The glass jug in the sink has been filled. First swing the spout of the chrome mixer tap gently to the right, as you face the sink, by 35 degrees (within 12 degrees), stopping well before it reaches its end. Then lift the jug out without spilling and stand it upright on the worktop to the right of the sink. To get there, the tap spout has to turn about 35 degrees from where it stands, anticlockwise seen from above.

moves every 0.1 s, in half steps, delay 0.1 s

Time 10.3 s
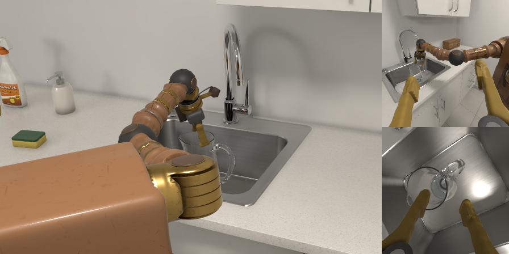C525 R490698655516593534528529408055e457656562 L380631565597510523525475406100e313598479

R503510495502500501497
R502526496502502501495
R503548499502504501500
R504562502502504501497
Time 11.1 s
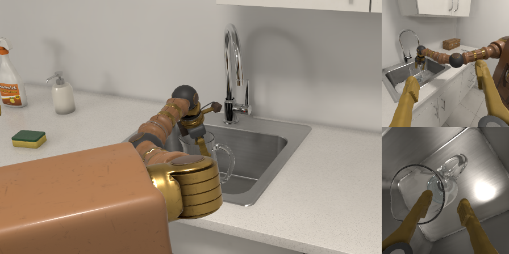C525 R491713658517592534524530408047e461663563 L380631565597510523525475406100e313598479

R504528493502502501460
R504514493503502499463
hold
hold
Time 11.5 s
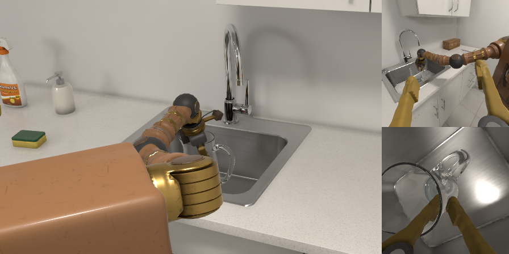C525 R491717658517592534523530407005e463665563 L380631565597510523525475406100e313598479

hold
R503498490
R503490490
R503478490
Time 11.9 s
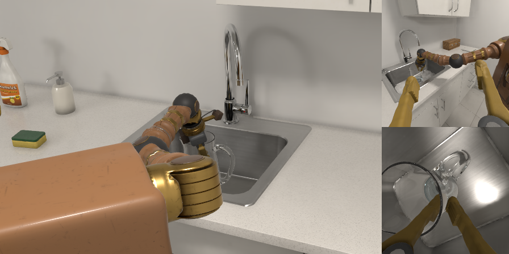C525 R491717658518593534523529407004e463664563 L380631565597510523525475406100e313598479

R502460492
R501444494504500500500
R501434494
R497436489
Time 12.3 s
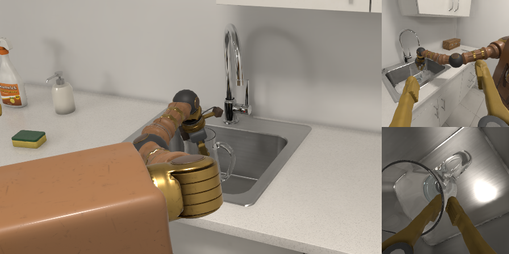C525 R492714658517593533523528407003e463663563 L380631566597510523525475406100e313598479

R497454489
hold
hold
hold
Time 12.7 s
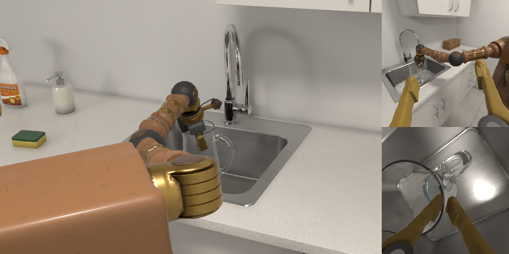C525 R491708658517593533523529407003e462660563 L380631566597510523525475406100e313598479

R501486489506500501500
hold
hold
R500488491507500499500
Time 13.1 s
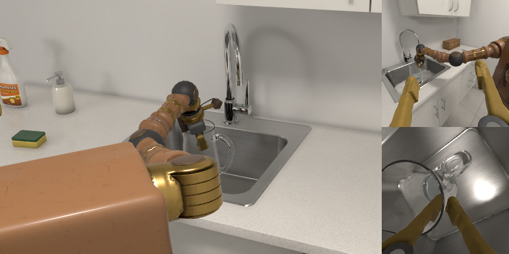C525 R491708658517593534523529407003e461660563 L380631566597510523525475406100e313598479

hold
hold
hold
R501472489504500500500
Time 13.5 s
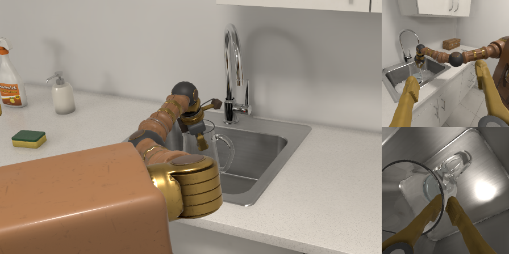C525 R491708658517592534523530407003e461660563 L380631566597510523525475406100e313598479

R499452488503502499500
R499424488
R499400488501504498500
R499380488502506501500
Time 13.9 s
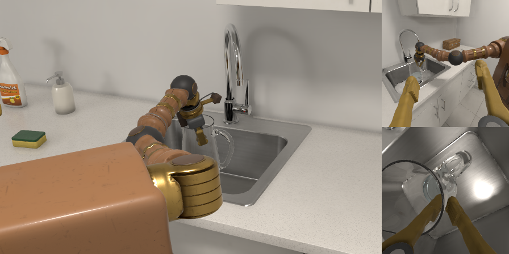C525 R491702658518593533522529407003e461658564 L380631566597510523525475406100e313598479

R500368487501506498500
R502362483503508499500
R508360477503508499500
R522368464503510499500
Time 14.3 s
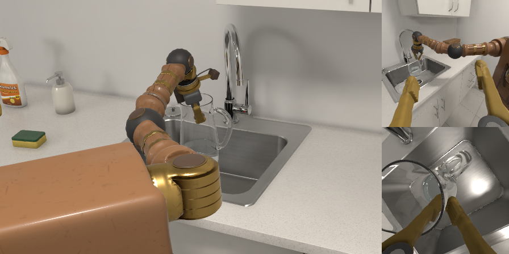C525 R491683657519593530519526405003e462647565 L380631566597510523525475406100e313598479

R538382450504510500500
R560408430504512500500e510480503 Le508508536
R576436414505512498500e498504499 Le508508536
R587462402504514497500e494520499 Le510508537
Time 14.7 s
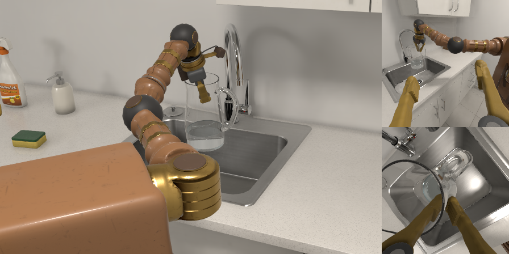C525 R497666650520594529513527405003e461639565 L380631566597510523525475406100e313598479

R592480397504514497500e494524499 Le510508537
R593488396504512497500e498522499 Le510508537
R596492395504512497500
R597494393503512499500
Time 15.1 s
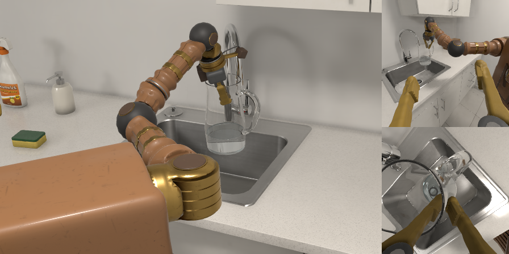C525 R511664635522593528507527404003e458642563 L380631566597510523525475406100e313598479

R597494393503512499500
R597494393503512499500
R596494395504512497500
R596494395504514497500e535514512
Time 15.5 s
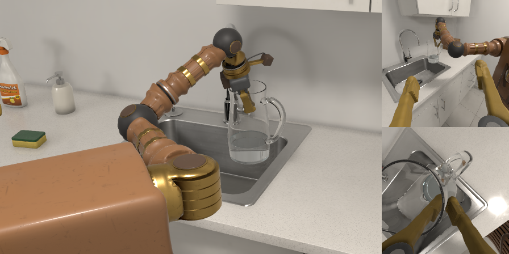C525 R526664619524594526500527404003e458644564 L380631566597510523525475406100e313598479

R596494395503514499500
R597492393503512499500e538500514
R597492393504512497500e541482513
R594492394504512497500e539482512
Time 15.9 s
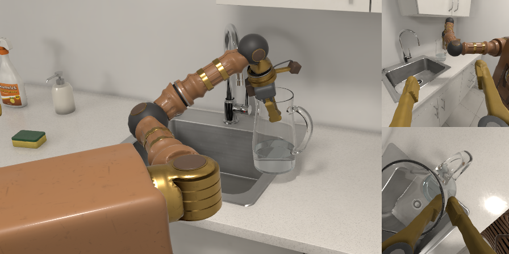C525 R542664603525594525494527404003e464644566 L380631566597510523525475406100e313598479

R594492394504512497500e550488513
R592494397503512499500e554494513
R587500402503512499500e555498512
R572514418503510499500
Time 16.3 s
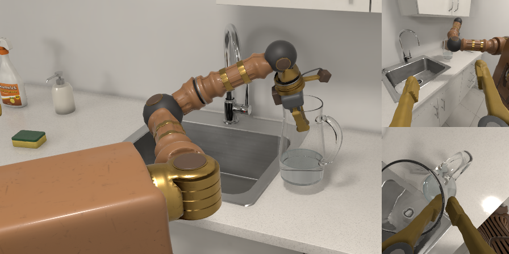C525 R556665587527594523487527404003e473641568 L380631566597510523525475406100e313598479

R551528439504508497500
R530540462
R513542480
R503536490
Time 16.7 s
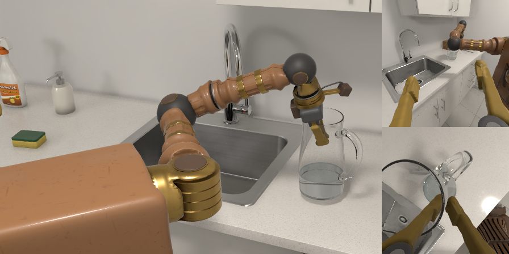C525 R565671578528593522484527405003e480642569 L380631566597510523525475406100e313598479

R501526494
hold
R498504495
hold
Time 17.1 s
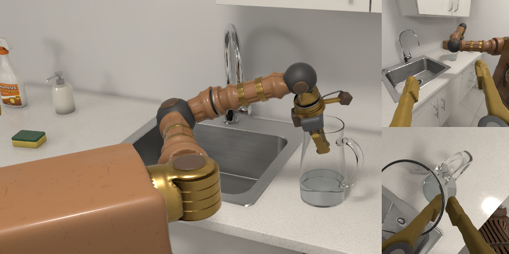C525 R565675577529593522484527405003e480644569 L380631565597510523525475406100e313598479

hold
R501510498497500501540
R501508498497500501540
R502506496499500502540
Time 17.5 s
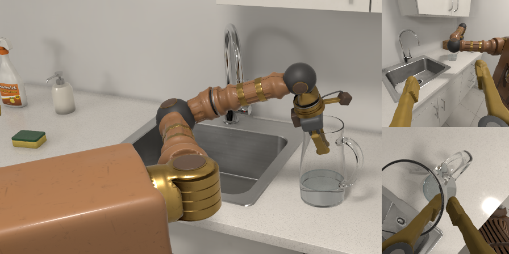C525 R565676578529594521484526405021e480645569 L380631565597510523525475406100e313598479

R502496496500500500530
R499480493
R498464492500500500505
R494440490
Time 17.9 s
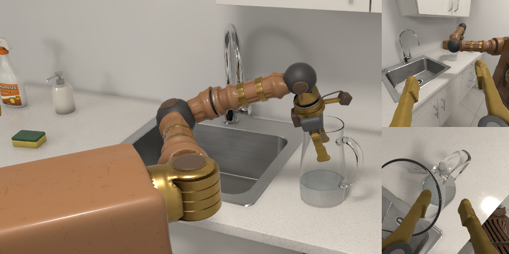C525 R565674577529594521484526405053e480644569 L380631565597510523525475406100e313598479

R491420486500500500506e492470498
R484408475e481452494
R475406462500500500512e467438489
R461420438e452436483
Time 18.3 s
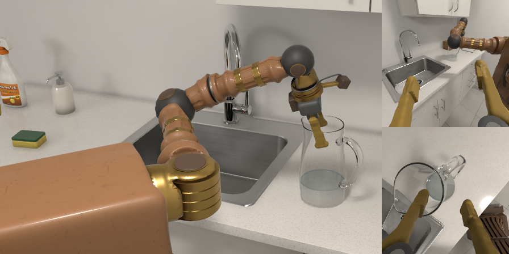C525 R563663575529593521484526405062e480638569 L380631565597510523525475406100e313598479

R449436418500500500512e441444479
R444452406e436462479
R446462407500500500505e434462475
R456472422e442472478
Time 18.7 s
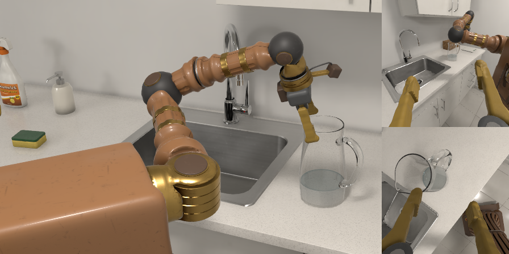C525 R554652564529593522484527405084e474626566 L380631565597510523525475406100e313598479

R468480442499500502500e457486483
R482488463
hold
hold
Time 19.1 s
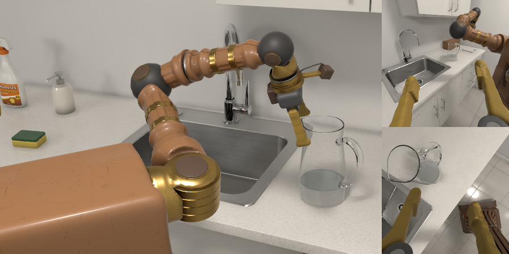C525 R549649555529593522484527405085e469620563 L380631565597510523525475406100e313598479

hold
hold
hold
hold
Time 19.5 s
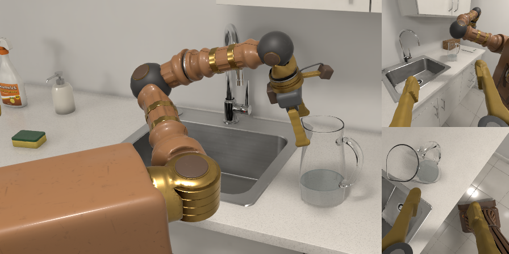C525 R549649555528593521484527405085e469620563 L380631565597510523525475406100e313598479

hold
hold
hold
hold
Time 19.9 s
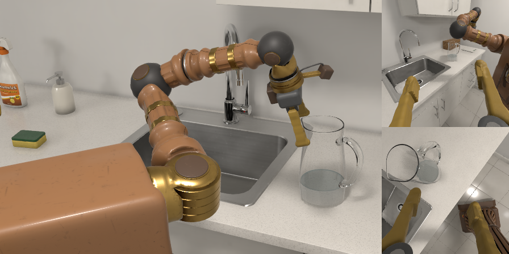C525 R549649555528594521484527405085e469620563 L380631565597510523525475406100e313598479

done
